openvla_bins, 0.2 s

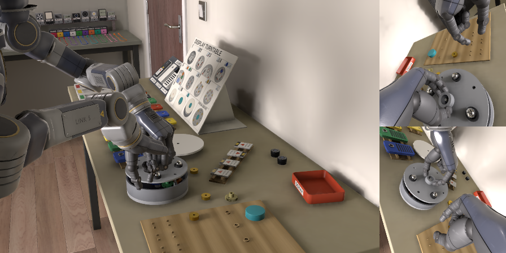R -103 123 1027, 2 93 36, 58 -30 76, 11, tips 15 29 124, 15 66 125, 6 43 74, -10 40 66, -21 39 60. L -88 92 1180, 2 93 37, -82 -19 54, 24, tips 15 -26 124, 23 -65 125, 6 -65 125, -10 -43 56, -22 -42 51. Base. Camera 596, -2 -93 -36

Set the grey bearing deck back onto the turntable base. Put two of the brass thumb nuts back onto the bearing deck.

128 128 128 128 128 128 29 128 128 128 128 128 128 128 128 128 128 128 128 128 128 128 128 131 129 128 128 128 24 128 128 128 128 128 128 128 128 128 128 128 128 128 128 128 128 128 128
